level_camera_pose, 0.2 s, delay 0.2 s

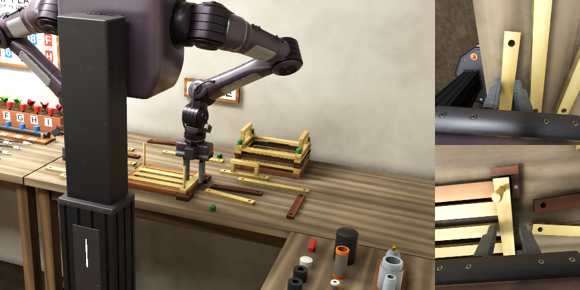R -50 698 1661, 0 100 0, 94 0 -35, 38. L -416 718 1674, 0 100 0, 47 0 88, 21. Base. Camera 1535, 1 33 94, 100 -4 0
R488674665500600500594500465038 L396679668500600500547500588021 B500500500

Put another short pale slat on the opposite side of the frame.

R504668666500600500577500437041 L403662671500600500567500574000
